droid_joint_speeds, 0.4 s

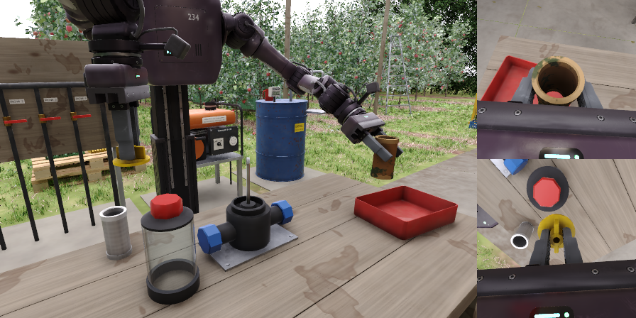R joints 111 28 -126 71 -71 26 -113, 597 -239 261, 0 0 -100, 90 -44 0, 17. L joints 15 54 -30 100 -12 -45 -108, 632 345 182, 80 15 -58, 18 -98 0, 49. Torso joints 806. Base. Camera 1039 -282 362, -85 44 -28, 46 89 -2

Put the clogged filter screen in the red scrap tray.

[0.00, 0.00, 0.00, 0.00, 0.00, 0.00, 0.00, 1.00, 0.03, -0.08, -0.13, -0.37, 0.27, 0.12, -0.08, 0.59, 0.000, 0.000, 0.000, 0.000]
